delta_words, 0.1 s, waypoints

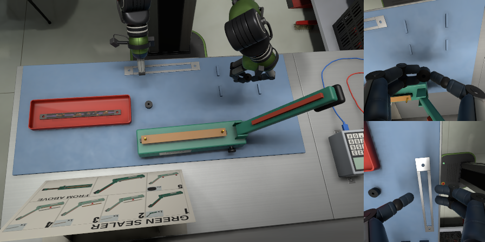R -83 833 485, 0 100 0, -11 0 99, 37, tips 0 -28 129, 12 26 131, -12 26 131. L 248 748 389, -1 100 1, 99 1 -13, 16, tips 0 18 129, 12 -16 130, -12 -15 130. Base. Camera 1756, 6 95 32, 100 -6 0

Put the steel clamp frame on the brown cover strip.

R right 25 down 10 away 4 ccw 1 open 2t500499500i500501499m500501499 L right 0 tipaway 0 close 14t500493497i500507497m500505498 B500501500
